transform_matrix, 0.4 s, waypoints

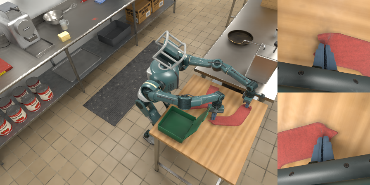R 512 -56 27, 12 -25 -96, -88 -48 1, 2. L 684 201 28, 18 -2 -98, -6 -100 1, 3. Base. Camera 621 -1015 1368, -42 48 -76, 80 60 -7
right matrix: 0.460 -0.879 0.124 0.512 -0.843 -0.477 -0.250 -0.056 0.279 0.010 -0.960 0.027; gripper: 0.002
left matrix: 0.981 -0.063 0.182 0.684 -0.060 -0.998 -0.022 0.201 0.183 0.011 -0.983 0.028; gripper: 0.003
base: 0.000 0.000 0.000

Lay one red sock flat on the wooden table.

right matrix: 0.534 -0.839 0.102 0.482 -0.819 -0.543 -0.184 -0.058 0.210 0.015 -0.978 0.113; gripper: 0.001
left matrix: 0.993 0.005 0.118 0.633 0.007 -1.000 -0.019 0.203 0.117 0.019 -0.993 0.122; gripper: 0.001
